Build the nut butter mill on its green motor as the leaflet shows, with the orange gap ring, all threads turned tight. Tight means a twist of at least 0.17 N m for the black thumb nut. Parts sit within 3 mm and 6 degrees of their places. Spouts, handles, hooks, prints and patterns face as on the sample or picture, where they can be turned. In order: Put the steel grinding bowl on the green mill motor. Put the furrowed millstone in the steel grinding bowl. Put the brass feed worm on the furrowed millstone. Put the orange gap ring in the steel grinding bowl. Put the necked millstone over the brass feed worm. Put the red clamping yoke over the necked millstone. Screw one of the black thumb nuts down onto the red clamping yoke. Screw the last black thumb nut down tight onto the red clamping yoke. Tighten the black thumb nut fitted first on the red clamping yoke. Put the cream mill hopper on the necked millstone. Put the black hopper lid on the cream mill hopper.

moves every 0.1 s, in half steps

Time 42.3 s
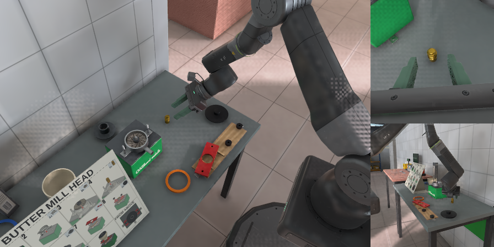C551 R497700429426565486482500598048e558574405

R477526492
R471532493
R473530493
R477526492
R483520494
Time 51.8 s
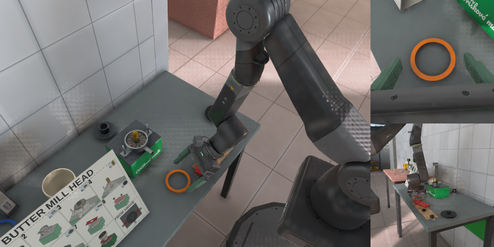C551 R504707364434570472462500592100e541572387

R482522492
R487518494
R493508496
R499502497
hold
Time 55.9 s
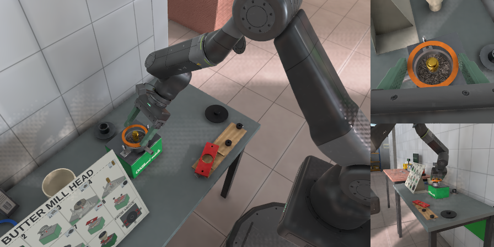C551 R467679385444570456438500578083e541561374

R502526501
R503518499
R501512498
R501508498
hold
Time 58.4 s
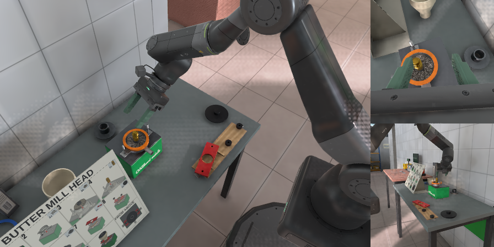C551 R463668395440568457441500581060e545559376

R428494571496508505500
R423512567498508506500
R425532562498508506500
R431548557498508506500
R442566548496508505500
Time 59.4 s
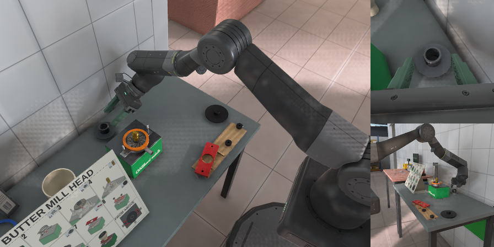C551 R438697417432562461450501587060e529597391

R501522498
hold
hold
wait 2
R490510491
R480522485
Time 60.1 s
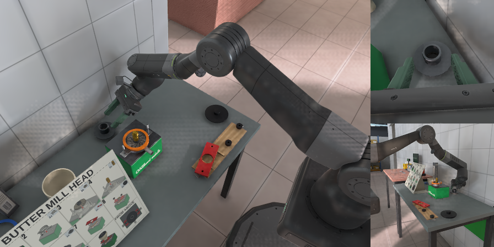C551 R437700416432562461450500587060e528599391

R474530483
R477528486
R482520486
R487514489
R494506494
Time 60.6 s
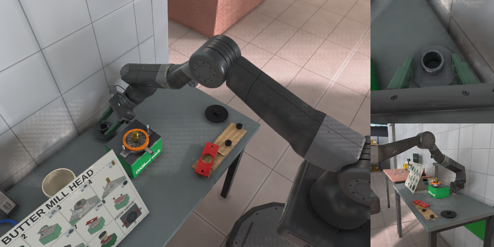C551 R431707413432562461450500587060e524607389

hold
hold
R500498500499500502460
R500498500499500502460
R502500501500500500460
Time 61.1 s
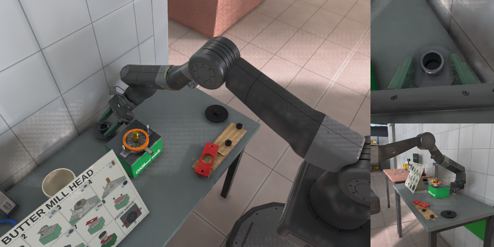C551 R431707413432561461450500587049e524607389

R503498499502500501460
R503498499502500501490
R501498498500500500490
R500498500500500500490
hold
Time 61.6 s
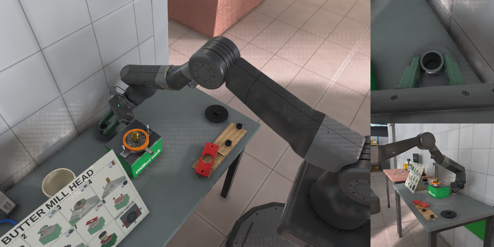C551 R431707413432561461450500587037e524607389

hold
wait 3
R503476499500502500500
R503450499500504500500
R503418497500506500500
R511402493500508500500
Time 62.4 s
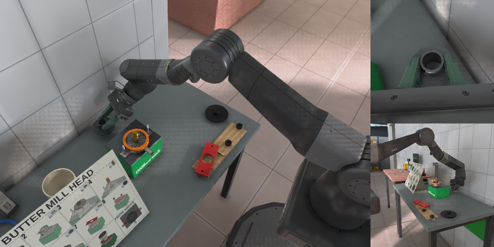C551 R431698413431562463453500588037e526599388

R520394483500512500500
R532398475500512500500
R545406464500514500500
R557418456500516500500
R566432446500516500500
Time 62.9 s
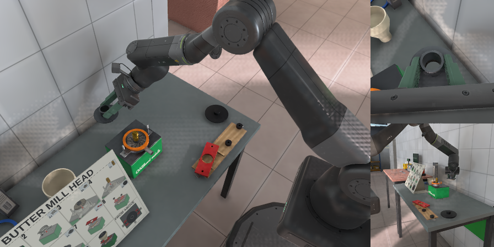C551 R441673405426562472465500594037e536570379

R572442442500516500500
R577450439500516500500
R577458439499516502500
R574474440499516502500
R566492446500514500500
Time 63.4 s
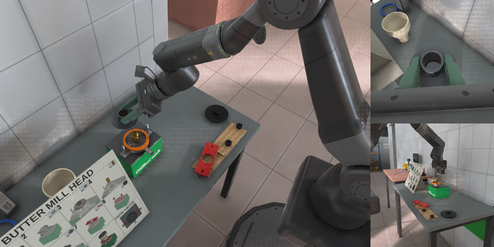C551 R460662390422561484480500598037e551549366

R543514466498510499500
R520530485498506499500
R505524497
R502508501
R502496501
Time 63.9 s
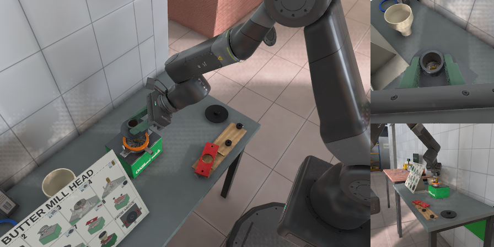C551 R466667385422562488485500599037e551548366

hold
hold
hold
R501516498
R501536498
R503548499
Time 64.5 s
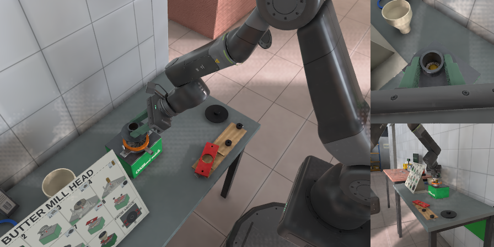C551 R466672385422562488485500599037e549551368

R503546499
R503534499
R502522501
R502514501
R503514499
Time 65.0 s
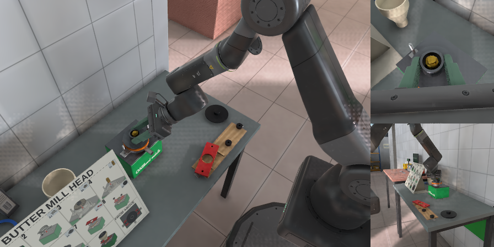C551 R466680385422562488485500599037e545557372

R503508499
hold
hold
R503498499
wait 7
R503498499500500500512
hold
hold
R500498500
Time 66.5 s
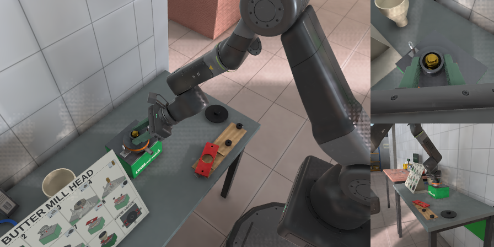C551 R466680385422561488485500599039e544557373

hold
hold
hold
hold
R511484499501496496500
R521472499503490491521
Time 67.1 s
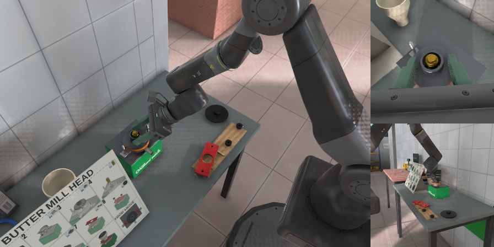C551 R467678385423563487483500599049e545556372

R535468497504484487500
R544474495504478482500
R550488495505476478500
R554504495508474477500
R557518493509474478500
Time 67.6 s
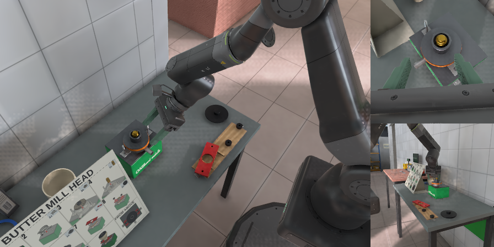C551 R480675384440576476463500593070e551549367

R557526493509474478500
R557530493511472478500
R557530493513472479500
R557530493513474481500
R556530495513474481500
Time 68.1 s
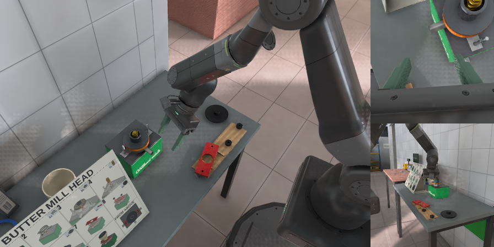C551 R495684383462588472441500581070e549550366

R558530498514474482500
R558528498516474482500
R556526497516474484500
R556528497516474484500
R558528498518474485500
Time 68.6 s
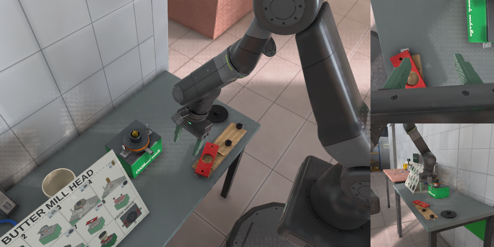C551 R509691383482596479423500564070e547551364

R558528498520474485500
R555528499520474485500
R554528501519474487500
R552526500520474490500
R548522501520476492500
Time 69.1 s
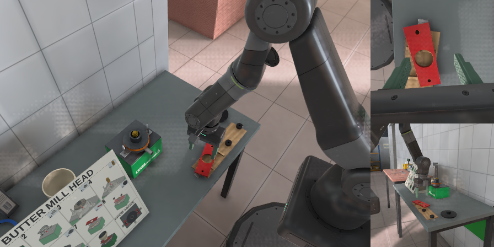C551 R524699383497600494410500543070e543553361

R536518499515482492500
R523514499510488495500
R513506500505494497500
hold
hold
hold
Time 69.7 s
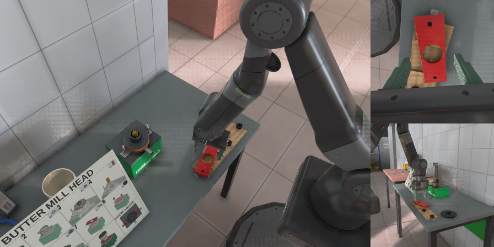C551 R528701383500600500407500536070e541554360

R502520501
R501538503
R499540502
R502530501
R503516499
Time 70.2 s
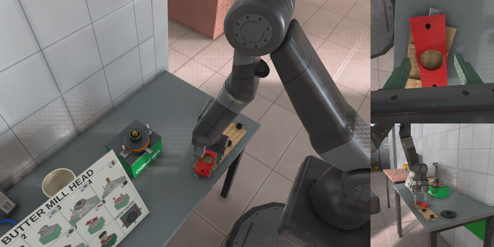C551 R528709383500600500407500537070e535561362

hold
hold
R503498499500498500460
R503498499500498500460
R501500498500500500460
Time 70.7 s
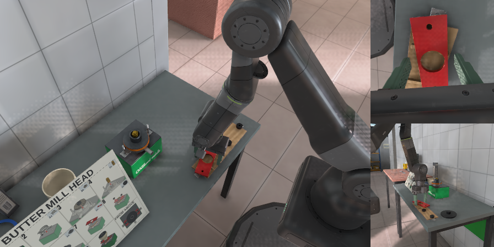C551 R528710383500600500407500536066e535561362

R500500500
R502498501502500501473
R502498501
R501498498500500500500
hold
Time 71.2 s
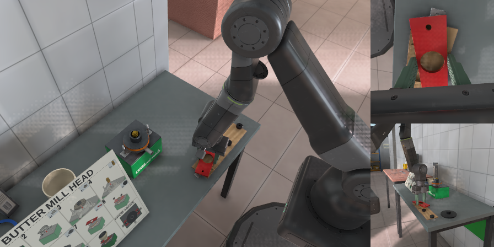C551 R528710383500600500407500536047e535561362

hold
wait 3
R500480500
R496458501500502500500
R483436501500506500500
R464424501500508500500
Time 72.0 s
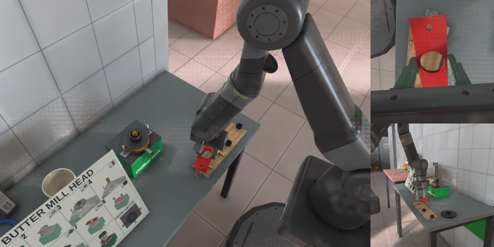C551 R525700383500600500408500539047e540555360

R441428501500510500500
R423438502500510500500
R415446502500512500500
R413448501499512502500
R413448503499510502500
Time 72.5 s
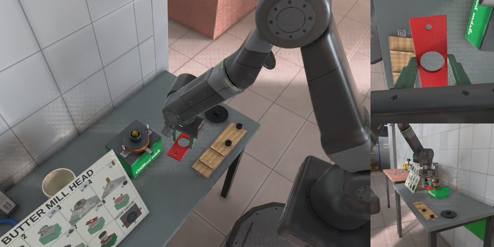C551 R504684384500600500412500548047e545549353

R413448503500510500500
R413448503500512500500
R415450503500512500500
R415450503499510502500
R415452502501510503500
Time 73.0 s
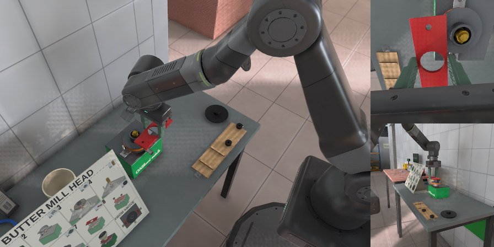C551 R480671385500600500417500556047e541551350

R419468503502512501500
R428490502500512500500
R453514501499508502500
R483526501499504502500
R500518500
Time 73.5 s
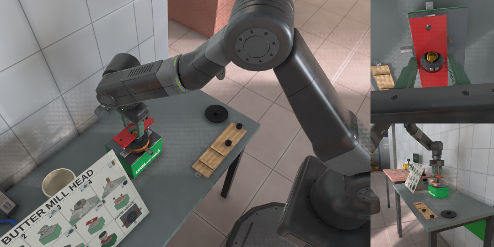C551 R467672385500600500422500562047e534558350

R502506501
hold
R502498501
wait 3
R503500499
R503506499
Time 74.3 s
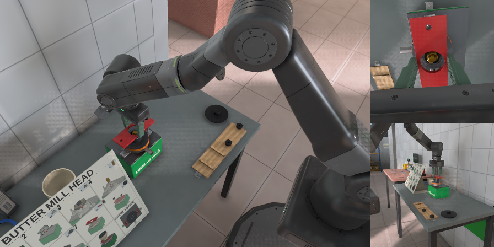C551 R467673385500600500422500562047e533558350

R502510501
R502510501
R502508501
R503510499
R503510499
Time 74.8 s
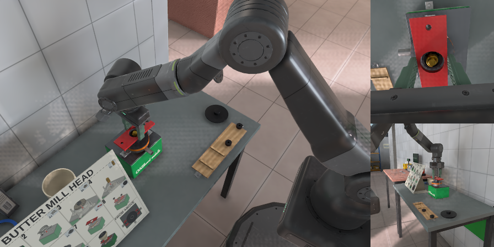C551 R467676385500600500422500562047e532560351

R502510501
R502508501
R502508501
R503508499
R502510501
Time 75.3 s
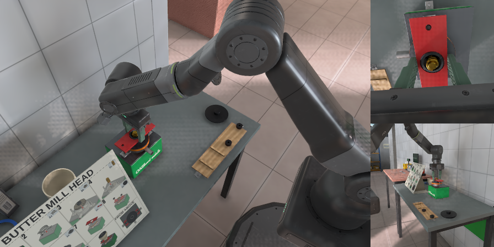C551 R468679385500600500422500562047e531561351

R502510501
R502510501
R503510499
R501510498
R500508500
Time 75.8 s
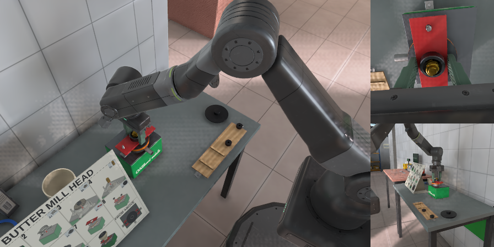C551 R467682385500600500422500562047e529563351

R502506501
hold
hold
R502498501
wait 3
R503498499500500500512
hold
hold
R500498500
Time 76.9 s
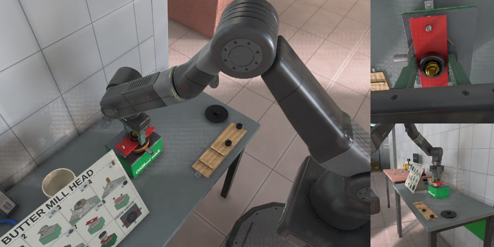C551 R468682385500600500422500562047e529563352

hold
hold
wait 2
R504480499500498500500
R506458500500494500476
R520444502502482501500
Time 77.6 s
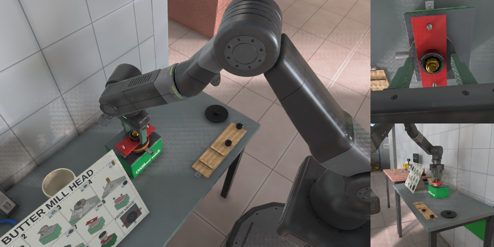C551 R468678385500600500421500561059e531561351

R540448507500472500500
R559470511500466500500
R573498516500464500500
R579516516500464500500
R582522514500464500500
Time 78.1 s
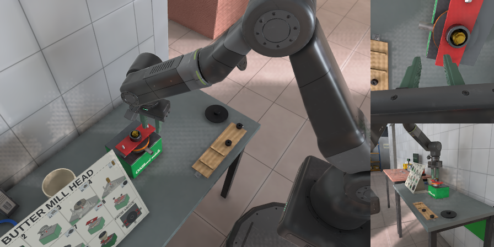C551 R483673388500600500406500535035e541552352

R584524515500464500500
R584524515500464500500
R584522515501464498500
R584522515501464498500
R584524515500464500500
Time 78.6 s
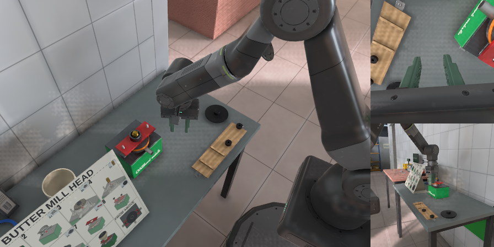C551 R505680392500600500400500501035e548547356

R584524515500464500500
R584524515500464500500
R584522515500464500500
R584522515501464498500
R582524514501464498500
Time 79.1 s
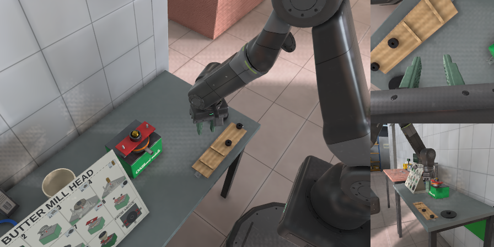C551 R527687397500600500405500468035e553546363

R582524514500464500500
R582526514500464500500
R573536514500464500500
R558548511501468498500
R536550506501476498500
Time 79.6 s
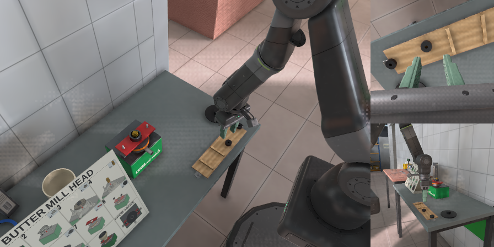C551 R546696400500600500420500440035e555549373

R516542501502478501500
R506524500502450501500
R503506499500418500500
R501498498500402500500
R501498498500398500500
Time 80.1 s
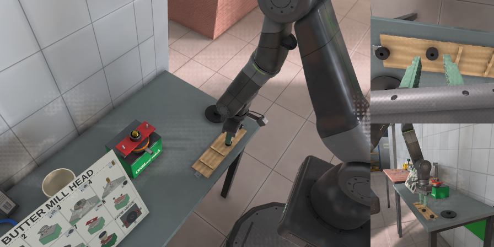C551 R549702401500600500464500407035e552554377

R501500498500396500500
R501500498500396500500
R501498498500396500500
R501498498500404500500
R500498500502440501500
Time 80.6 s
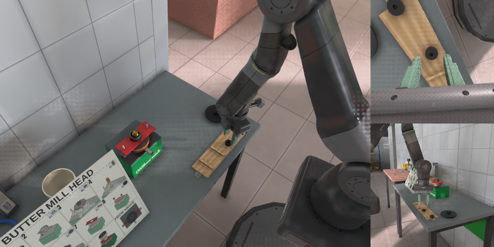C551 R548702401500600500554500416035e552554377

R500500500502476501500
R503498499500496500500
R503498499
hold
hold
R501520498
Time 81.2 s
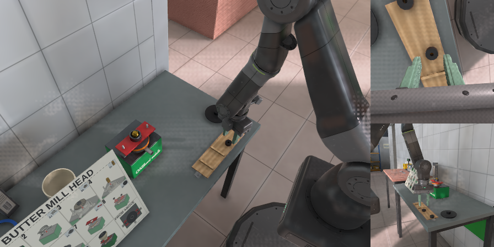C551 R548702401500600500562500422035e552554377

R500538500500502500500
R500540500
R500528500
R501514498
R501504498
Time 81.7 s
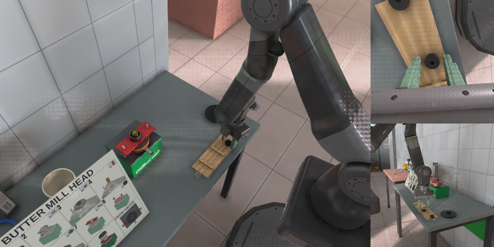C551 R548710401500600500561500421035e547561381

hold
R501498498500500500484
hold
hold
hold
hold
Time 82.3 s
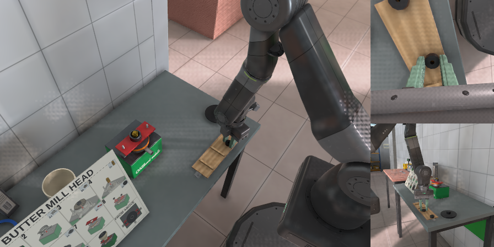C551 R548710401500600500561500421023e547561381

hold
hold
R500500500502500501495
hold
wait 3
R501478498500496500500
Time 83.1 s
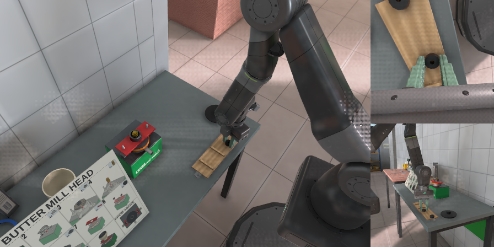C551 R548710401500600500561500421023e546561381

R499456497500492500500
R489430494499484502500
R475416492500478500500
R454416485500472500500
R437428479500468500500
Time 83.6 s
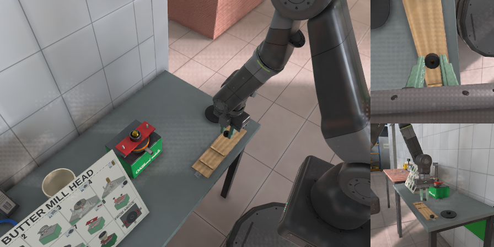C551 R543693399500600500573500432023e555547369

R421446476500466500500
R414460474500464500500
R408470472498464499500
R406472471500466500500
R406474471499466502500
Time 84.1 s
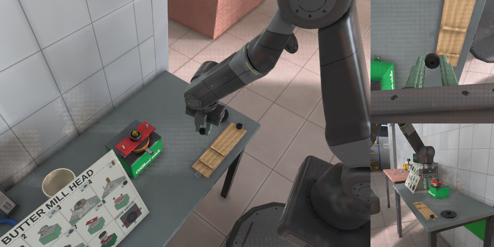C551 R519682392501600500591500459023e553544358

R408474472499466502500
R408474472499466502500
R406474471500464500500
R406474471500464500500
R406474471499466502500
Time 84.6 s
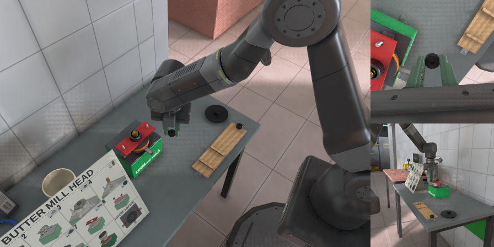C551 R494675385500600500600500491023e545547351

R408474472499466502500
R408472472500466500500
R408474472500466500500
R409476474499466502500
R420494476499466502500
